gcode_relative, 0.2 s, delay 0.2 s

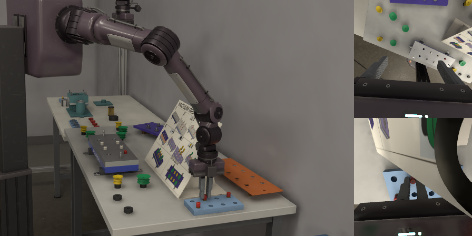R 356 -538 39, 0 0 -100, 95 -33 0, 13. L 487 181 494, 0 0 -100, 0 -100 0, 110. Base. Camera -649 -1555 640, 63 74 -23, 77 -64 4

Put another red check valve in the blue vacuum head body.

T1 G91 G1 X-0.5 Y-0.7 Z19.2 A0.0 B0.0 C-0.2 S7.7
